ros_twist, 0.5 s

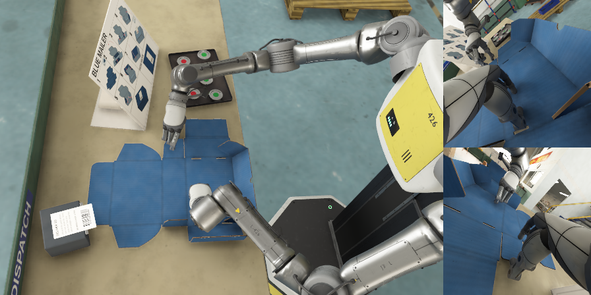R 689 -229 19, 9 29 -95, 25 92 31, 31, tips 14 16 123, 17 81 123, 7 47 80, -11 44 71. L 610 6 3, 1 1 -100, -5 100 1, 21, tips 15 -22 119, 18 -72 120, 7 -47 79, -11 -44 70. Base. Camera 725 492 1141, -15 -52 -84, -99 10 11

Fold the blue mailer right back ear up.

right_twist: {linear: {x: 0.000, y: 0.041, z: 0.079}, angular: {x: 0.03, y: 0.00, z: 0.00}}
right_gripper: {position: 0.016}
right_thumb: {thumb_x: 0.001, thumb_y: 0.009, thumb_z: -0.003}
right_index: {index_x: 0.000, index_y: 0.000, index_z: 0.000}
right_middle: {middle_x: 0.000, middle_y: 0.000, middle_z: 0.000}
right_ring: {ring_x: 0.000, ring_y: 0.000, ring_z: 0.000}
left_twist: {linear: {x: 0.000, y: -0.001, z: 0.000}, angular: {x: 0.00, y: 0.00, z: 0.00}}
left_gripper: {position: 0.026}
left_thumb: {thumb_x: 0.000, thumb_y: 0.000, thumb_z: 0.000}
left_index: {index_x: 0.000, index_y: 0.000, index_z: 0.000}
left_middle: {middle_x: 0.000, middle_y: 0.000, middle_z: 0.000}
left_ring: {ring_x: 0.000, ring_y: 0.000, ring_z: 0.000}
cmd_vel: {linear: {x: 0.000, y: 0.000}, angular: {z: 0.000}}
